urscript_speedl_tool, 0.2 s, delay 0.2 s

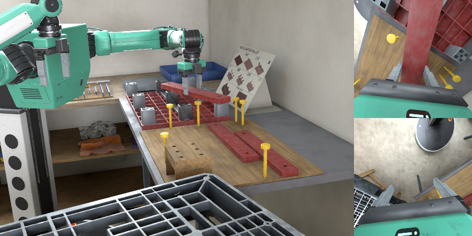R -372 240 1239, 0 100 0, 29 0 96, 110. L 47 404 1680, 0 100 0, 82 0 57, 56. Base. Camera 576, -1 29 96, 100 4 0

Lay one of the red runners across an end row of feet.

speedl(in_tool([0.000, 0.000, 0.000, 0.00, 0.00, 0.00]), a=5) # right
rq_move(0) # right
speedl(in_tool([0.212, 0.109, 0.001, -0.01, 0.03, -0.45]), a=5) # left
rq_move(149) # left
set_base([0.000, 0.000, 0.00])
